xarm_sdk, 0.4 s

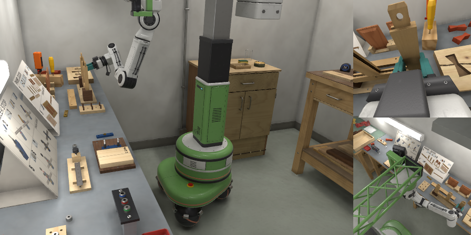R 664 -389 128, 94 0 -34, 0 -100 0, 39. Base. Camera 790 1682 622, -33 -86 -38, -94 34 4
arm.set_servo_cartesian([663.9, -388.8, 128.3, -179.7, -70.3, -0.3])
arm.set_gripper_position(357)
base.move(0.0, 0.0, 0.0)

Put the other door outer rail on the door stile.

arm.set_servo_cartesian([664.1, -388.9, 127.9, -180.6, -70.0, 0.5])
arm.set_gripper_position(492)
base.move(0.0, -0.1, 0.0)
